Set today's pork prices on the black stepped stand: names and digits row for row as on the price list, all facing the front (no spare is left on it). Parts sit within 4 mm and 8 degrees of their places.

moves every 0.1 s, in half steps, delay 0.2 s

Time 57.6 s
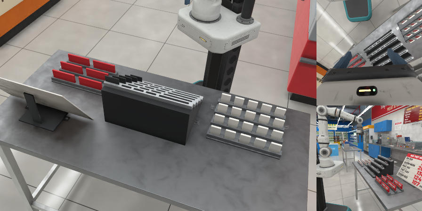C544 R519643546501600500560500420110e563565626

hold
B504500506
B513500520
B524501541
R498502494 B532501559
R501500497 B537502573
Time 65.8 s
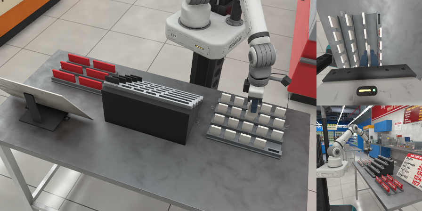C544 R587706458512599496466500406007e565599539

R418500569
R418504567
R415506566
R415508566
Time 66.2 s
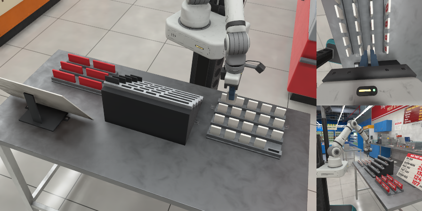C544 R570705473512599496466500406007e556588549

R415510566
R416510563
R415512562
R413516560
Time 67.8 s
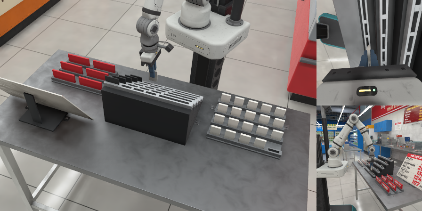C544 R499721522512599496465500406007e518583565

R493512503
R498508501
hold
hold
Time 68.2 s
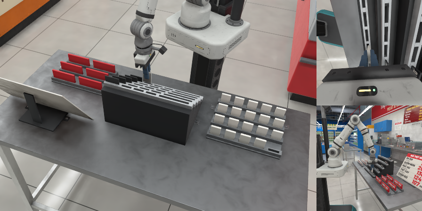C544 R492725524511599496465500406007e514585564

hold
R504504505
R507508506500498500500
R506512504
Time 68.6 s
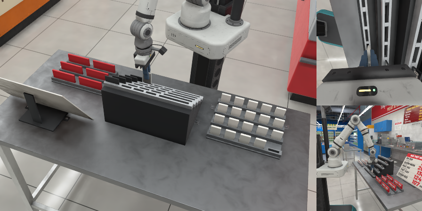C544 R492726524511599496465500406007e514586563

R503512501
R500514500
R500516500
R500520500
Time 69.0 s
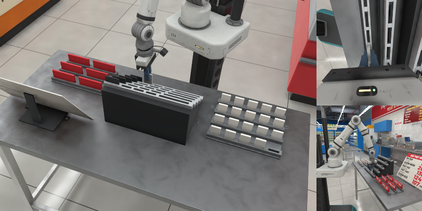C544 R493728525511599496466500406007e513587562

R500522500
hold
R500504500
hold
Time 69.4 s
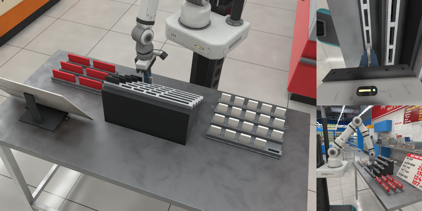C544 R493732525511599496466500406007e511589559

hold
R500504500500500500513
hold
hold
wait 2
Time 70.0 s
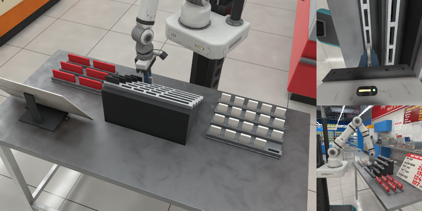C544 R493732525511599496466500406010e511589559

hold
hold
hold
R501482502
R504464500
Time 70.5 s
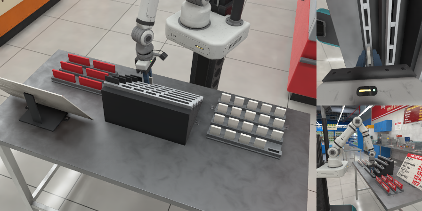C544 R493733525511599496466500406020e511590559

R525442498
R552430495501500502500
R577436492502500504500
R592450487
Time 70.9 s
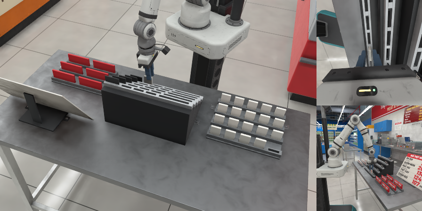C544 R497724525511599496466500406020e515585563

R600464484501500502500
R603472481
R606480479501500502500
R605486477
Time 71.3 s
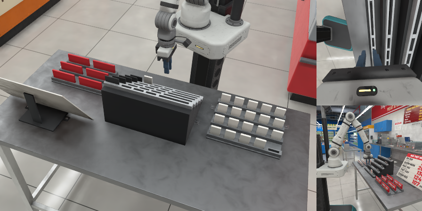C544 R517714522508600497466500406020e531577570

R606490473
R605494471500500500500
R606498469501500502500
R605500467
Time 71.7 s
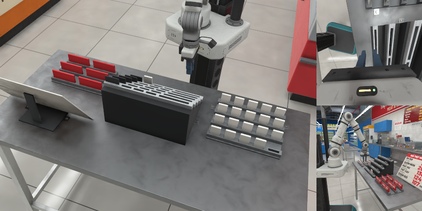C544 R539711516507600497466500406020e542574570

R605502465500500500500
R603506466501500502500
R603510461
R602512459
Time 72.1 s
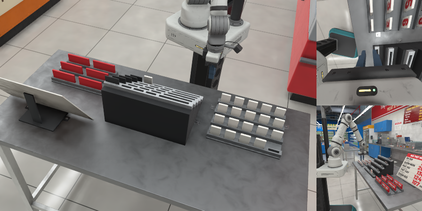C544 R562711509505600498466500406020e553576567

R601514457502500499500
R601516456501500502500
R598520455501500502500
R596524455501500502500
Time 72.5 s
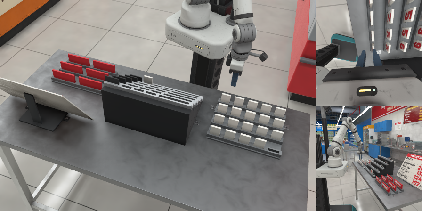C544 R584713500503600499466500406020e564581560

R590526456
R584528456500500500500
R569526462501500502500
R550524470
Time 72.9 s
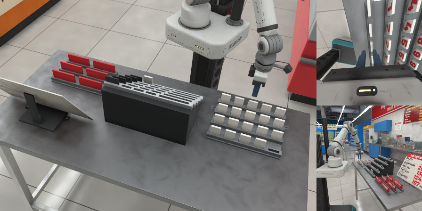C544 R601718492501600500466500406020e576590551

R531522481
R515516489
R507512495
R502506499
